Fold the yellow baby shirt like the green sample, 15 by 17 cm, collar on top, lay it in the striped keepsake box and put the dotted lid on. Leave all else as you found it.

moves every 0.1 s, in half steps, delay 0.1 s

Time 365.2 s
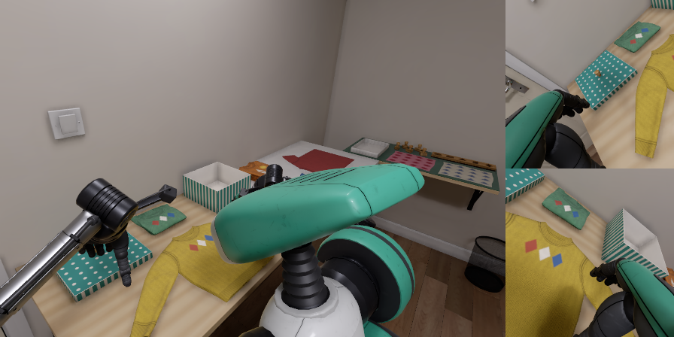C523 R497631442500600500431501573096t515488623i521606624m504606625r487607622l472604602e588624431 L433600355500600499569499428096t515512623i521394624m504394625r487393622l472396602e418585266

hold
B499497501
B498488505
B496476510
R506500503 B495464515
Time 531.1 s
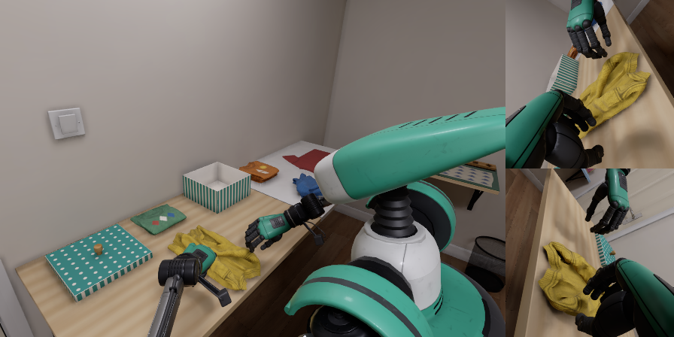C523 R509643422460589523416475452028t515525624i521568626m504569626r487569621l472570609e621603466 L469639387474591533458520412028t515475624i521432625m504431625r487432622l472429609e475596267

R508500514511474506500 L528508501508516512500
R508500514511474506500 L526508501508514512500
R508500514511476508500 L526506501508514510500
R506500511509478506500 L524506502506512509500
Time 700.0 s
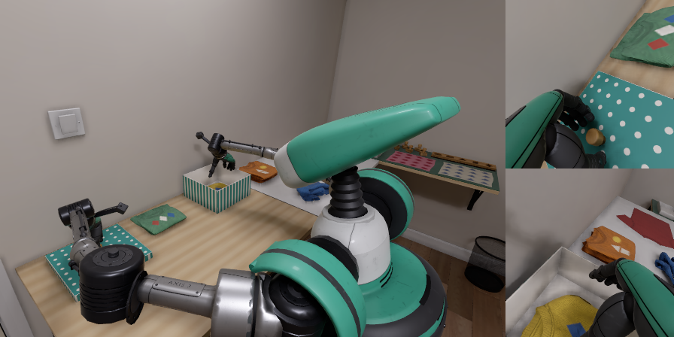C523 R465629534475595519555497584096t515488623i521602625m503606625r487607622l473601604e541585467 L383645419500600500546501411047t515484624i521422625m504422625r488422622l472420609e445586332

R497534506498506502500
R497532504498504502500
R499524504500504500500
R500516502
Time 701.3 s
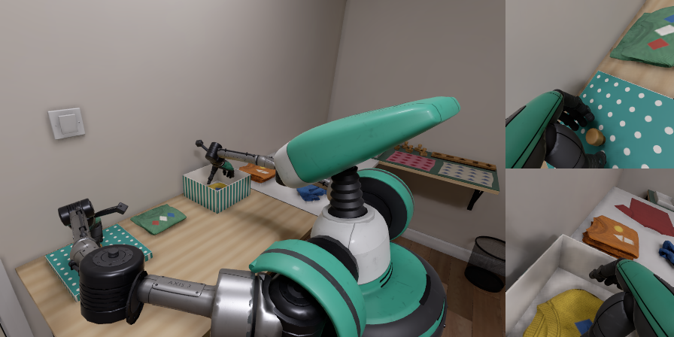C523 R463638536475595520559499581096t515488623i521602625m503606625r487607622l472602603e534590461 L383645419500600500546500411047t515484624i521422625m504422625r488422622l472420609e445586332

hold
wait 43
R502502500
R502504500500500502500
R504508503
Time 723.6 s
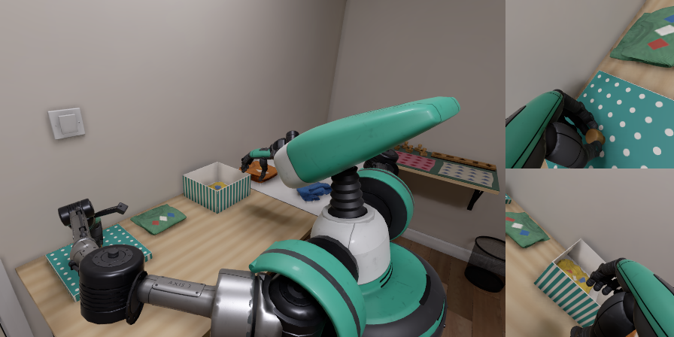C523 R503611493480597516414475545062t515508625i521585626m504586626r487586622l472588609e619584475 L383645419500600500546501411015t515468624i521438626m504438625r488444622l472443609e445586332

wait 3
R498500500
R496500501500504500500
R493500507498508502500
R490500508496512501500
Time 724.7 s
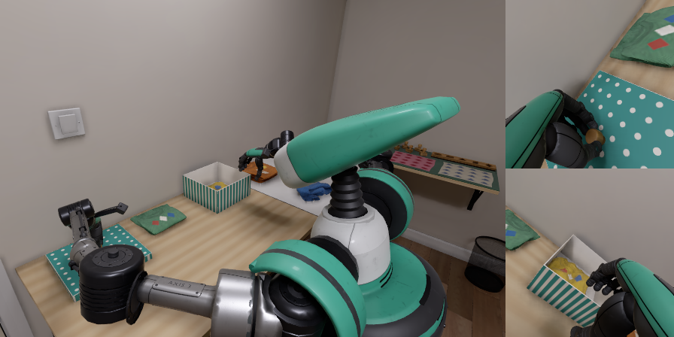C523 R500612496481597515420476555062t515508625i521585626m504586626r487586622l472588609e614583477 L383645419500600500546501411015t515468624i521438626m504438625r488444622l472443609e445586332

R474500522494526501500
R472500523493528503500
R472502523493528503500e452484510 Lt502481494
R472504523494530501500e452480508
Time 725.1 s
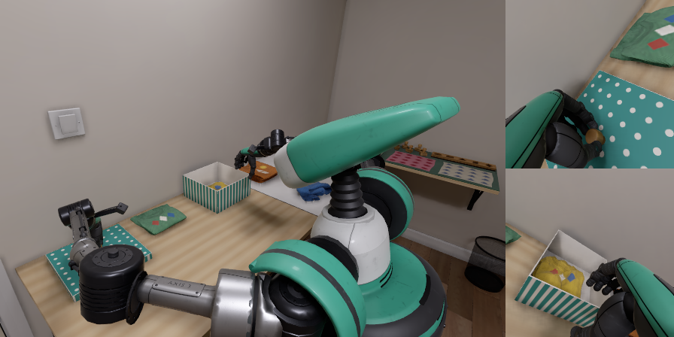C523 R494612500482597514432478570062t515508625i521585626m504586626r487586622l472588609e605581480 L383645419500600500546501411015t515468624i521438626m504438625r488444622l472443609e445586332

R470502523494530501500
R468504523492530501500
R469504525492532501500
R469504525494532501500
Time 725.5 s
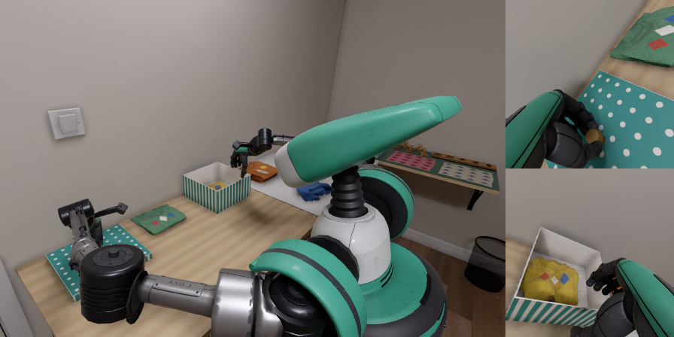C523 R488613505485598512449482584062t515508625i521585626m504586626r487586622l472588609e595578481 L383645419500600500546501411015t515468624i521438626m504438625r488444622l472443609e445586332

R470504523494530501500
R472504521494528501500
R474504520496526501500
R474506520496526499500
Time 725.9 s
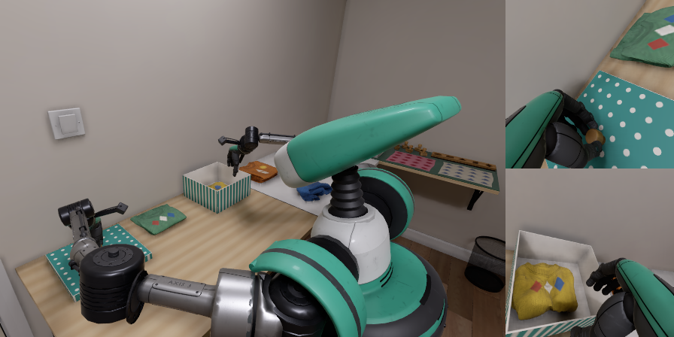C523 R481615511487599510471487595062t515508625i521585626m504586626r487586622l472588609e583576482 L383645419500600500546501411015t515468624i521438626m504438625r488444622l472443609e445586332

R474510520496526499500
R475512518496526499500
R474516520494526499500
R472520521494528497500e436500483
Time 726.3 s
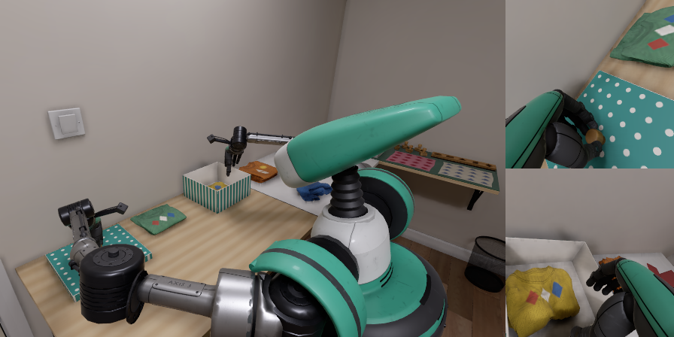C523 R476617515489599509489490599062t515508625i521585626m504586626r487586622l472588609e572576480 L383645419500600500546501411015t515468624i521438626m504438625r488444622l472443609e445586332

R472526521494528497500e435498478
R470528519494528497500e435506474
R474530520494526497500
R476534518495524495500
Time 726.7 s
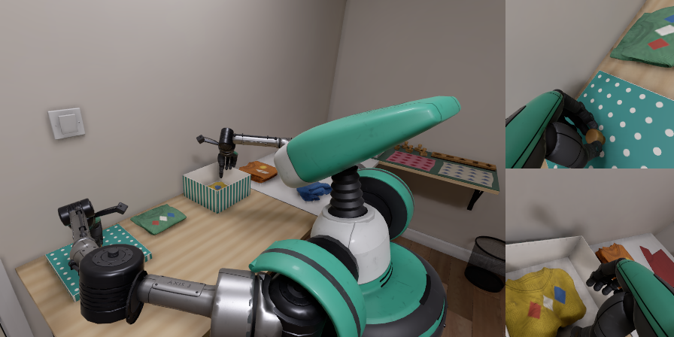C523 R470623520493600506509495599062t515508625i521585626m504586626r487586622l472588609e558577476 L383645419500600500546501411015t515468624i521438626m504438625r488444622l472443609e445586332

R479534517495522495500
R481534513496520497500
R486530508498516498500
R493528505498510498500
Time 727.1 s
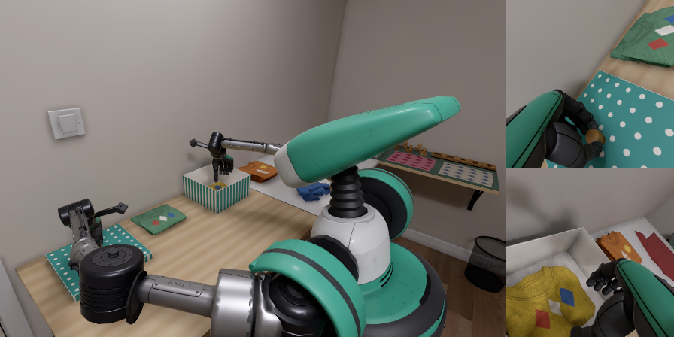C523 R466630523496600503524498597062t515508625i521585626m504586626r487586622l472588609e545581470 L383645419500600500546501411015t515468624i521438626m504438625r488444622l472443609e445586332

R497528504498506498500 Lt503481493i499511496m500508497
R500530502
R500530500498502500500
R500530500498502500500
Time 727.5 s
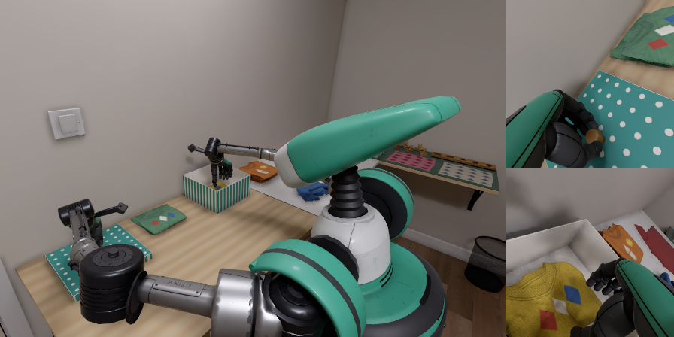C523 R466636523498600502528499596062t515508625i521585626m504586626r487586622l472588609e540584466 L383645419500600500546501411015t515468624i521438625m503438625r488444622l472443609e445586332

R500532498500502498500
R502532498500502498500
R502532498
R502530500498502500500
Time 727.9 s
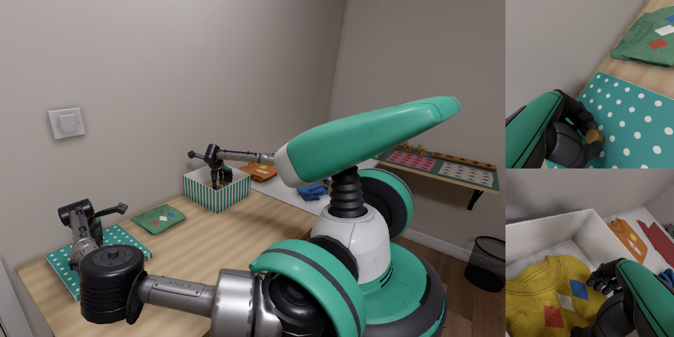C523 R466642523499600501529499596062t515508625i521585626m504586626r487586622l472588609e538588465 L383645419500600500545501411015t515468624i521438625m503439625r488444622l472443609e445586332

R502528498
R502526498
R500520498
R500518498500502498500
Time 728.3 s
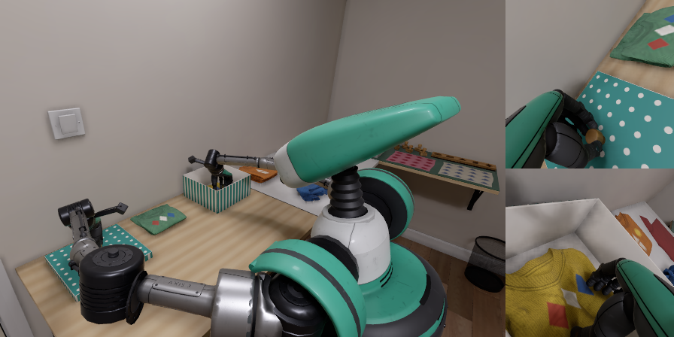C523 R466649523499600500530500595062t515508625i521585626m504586626r487586622l472588609e538591464 L383645419500600500546501411015t515468624i521438625m503439625r488444622l472443609e445586332

R500514498
R502510498
hold
hold
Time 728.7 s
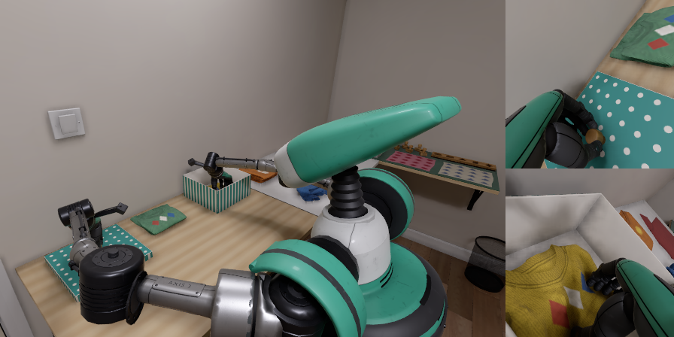C523 R466651522500600500531500595062t515509625i521585626m504586626r488586622l472588609e537592463 L383645419500600500546501411015t516468624i521438625m503439625r488444622l472443609e445586332

Ri501501500
Rt500499500m499499500
Rr500500499
Rm499499499 Lt501481494i500512496
R500504500m500499499
R500506500
R500506500r500500501
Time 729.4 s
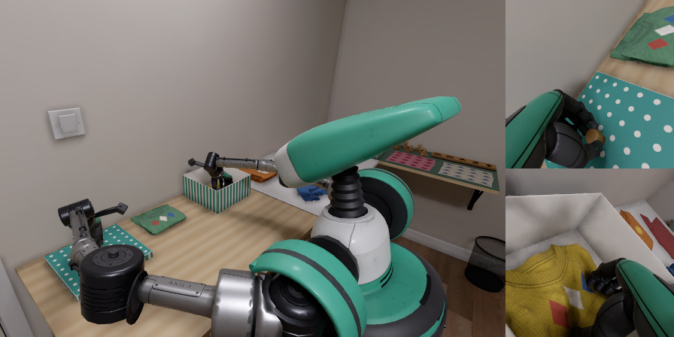C523 R466651523500600500531500595062t515508624i521586626m504585625r488586621l472588609e537592463 L383645419500600500546501411015t516468624i521438625m503439625r488444622l472443609e445586332

R502506500i499500499
hold
R500506500m500499501
R500508500
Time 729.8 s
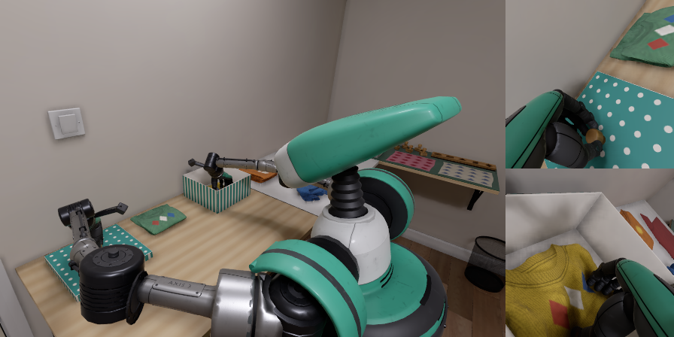C523 R466651523500600500531500595062t515508624i521585625m504585624r488586622l472588609e537593463 L383645419500600500546501411015t516468624i522438625m503439625r488444622l472443609e445586332

Ri500501501
Rt501499500
Ri500500501
hold
Rr500500499
hold
Ri501500500
Rm501500500
